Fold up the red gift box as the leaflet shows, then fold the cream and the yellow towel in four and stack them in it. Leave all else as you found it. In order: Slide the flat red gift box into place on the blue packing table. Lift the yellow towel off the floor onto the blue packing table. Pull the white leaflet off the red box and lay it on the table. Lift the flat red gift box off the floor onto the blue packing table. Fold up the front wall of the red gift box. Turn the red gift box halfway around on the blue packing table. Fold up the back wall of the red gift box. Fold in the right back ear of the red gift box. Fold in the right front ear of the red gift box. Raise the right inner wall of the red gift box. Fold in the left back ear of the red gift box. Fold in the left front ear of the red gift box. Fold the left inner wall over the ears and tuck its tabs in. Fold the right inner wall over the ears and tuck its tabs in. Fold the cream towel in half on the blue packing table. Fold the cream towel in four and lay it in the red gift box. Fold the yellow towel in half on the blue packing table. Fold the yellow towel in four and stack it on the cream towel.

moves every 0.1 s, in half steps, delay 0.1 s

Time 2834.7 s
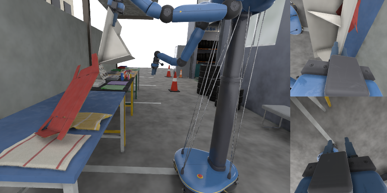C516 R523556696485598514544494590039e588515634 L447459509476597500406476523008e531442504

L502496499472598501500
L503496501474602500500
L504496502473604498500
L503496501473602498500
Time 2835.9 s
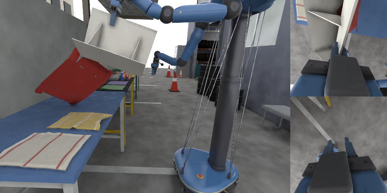C516 R523556696485598514544494590039e588515634 L447459508475597499481497598008e531442505

L503496501527400502500
L502496499527400502500
L502498499526398500500
L503496501526396500500
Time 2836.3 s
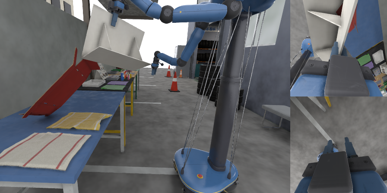C516 R523556696485598514544494590039e588515634 L447459508475597499418480553008e531441505

L503496501525396503500
L503498501527398502500
L503498501524412501500
L502496499503486501500
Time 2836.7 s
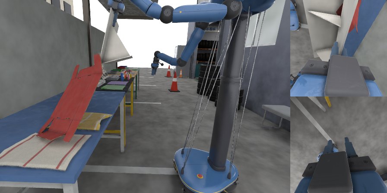C516 R523556696485598514544494590039e588515634 L447459509476597499406476474008e531442505

L502496499483568499500
L501496502477602501500
L500496500477602501500
L502496499474600500500
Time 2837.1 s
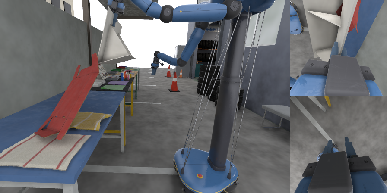C516 R523556696485598514544494590039e588515634 L447459509475597500406476523008e531442505

L503494501474602500500
L503498501474604500500
L503496501474602500500
L502496499472602501500
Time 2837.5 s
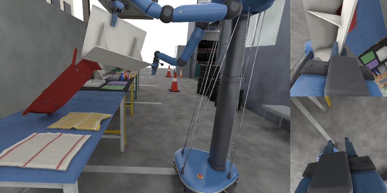C516 R523556696485598514544494590039e588515634 L447459509476597500445486582008e531442504

L503496501472602501500
L503498501474604500500
L501496502477588498500
L502496499496512500500
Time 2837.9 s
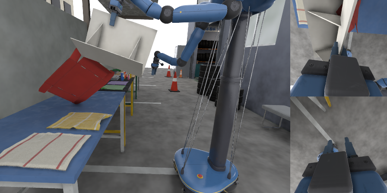C516 R523556696485598514544494590039e588515634 L447459508476597500530507595008e531441505

L502496499515432502500
L502498499524398504500
L503496501524396501500
L503496501526400500500
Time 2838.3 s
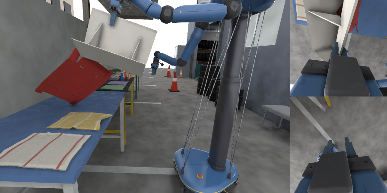C516 R523556696485598514544494590039e588515634 L447460508475597499482496598008e531442505

L503494501526400500500
L502496499527398502500
L503496501527396502500
L503498501527396502500
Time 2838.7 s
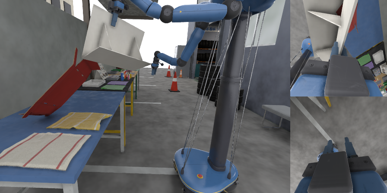C516 R523556696485598514544494590039e588515634 L447459508475597499423481561008e531442505

L502496499526398500500
L502496499526398500500
L503496501523412502500
L503498501504486502500
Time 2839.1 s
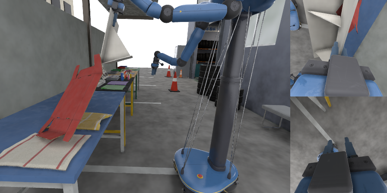C516 R523556696485598514544494590039e588515634 L447459508476597499406476474008e531442505

L503498501484568501500
L501496502476602499500
L500496500474604500500
L502494499474602500500
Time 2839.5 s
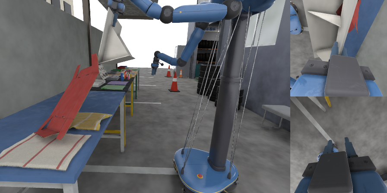C516 R523556696485598514544494590039e588515634 L447460509476597499406476523008e531442505

L502496499474602500500
L503496501474602500500
L503496501474604500500
L503496501474604500500
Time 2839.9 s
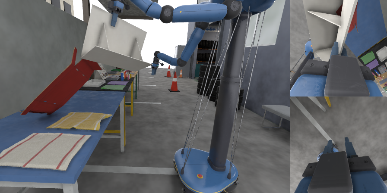C516 R523556696485598514544494590039e588515634 L447459508476597500453488588008e531442505

L502496499472602501500
L500496500472602501500
L501498502476596499500
L503498501486560500500
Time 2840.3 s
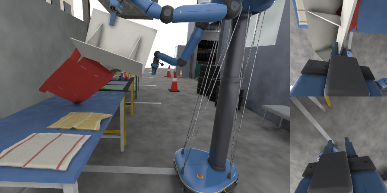C516 R523556696485598514544494590039e588515634 L447459508475597499522506597008e531442505

hold
L502496499
L503494501498498501500
hold
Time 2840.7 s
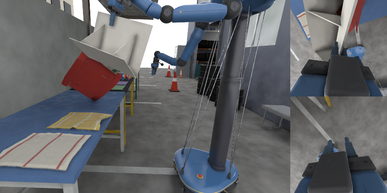C516 R523556696485598514544494590039e588515634 L447459508476597500546512588008e531442505

hold
hold
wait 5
L500502496
L499510491503498501500
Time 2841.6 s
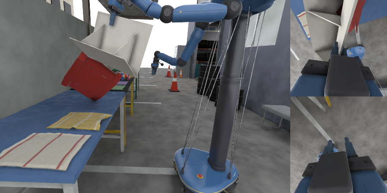C516 R523556696485598514544494590039e588515634 L447459508476597500546512588008e531442504

L499516487507498500500
L498520482509500499500
L498528475511502498500
L499534472513500499500
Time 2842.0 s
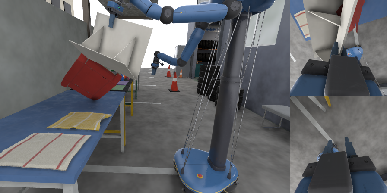C516 R523556696485598514544494590039e588515634 L447464505476597506546506589008e531445500

L499536472513500499500
L497534473511500498500
L497536473512500497500
L497534473513500499500
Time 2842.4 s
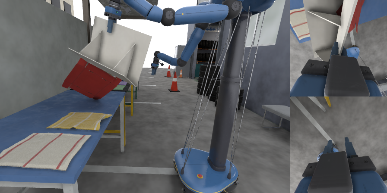C516 R523556696485598514544494590039e588515634 L446473499478596516546496589008e532448493

L498528475512500500500
L499522479509500499500
L500516486506500498500
L501510490504500500500
